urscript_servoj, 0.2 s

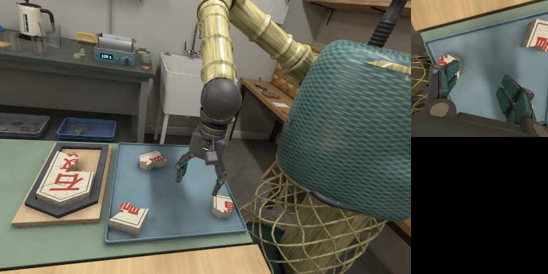R joints 115 -6 71 106 -70 -63 24, 479 299 912, 1 0 -100, 98 -18 1, 86. Torso joints 590. Camera 506 764 1306, -3 -87 -49, -98 -8 21
servoj([2.0154, -0.1039, 1.2305, 1.8544, -1.2256, -1.1046, 0.4150])
rq_move(59)
set_torso([0.590])

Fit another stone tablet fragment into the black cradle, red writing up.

servoj([2.0221, -0.1189, 1.2600, 1.9397, -1.2472, -1.0964, 0.3748])
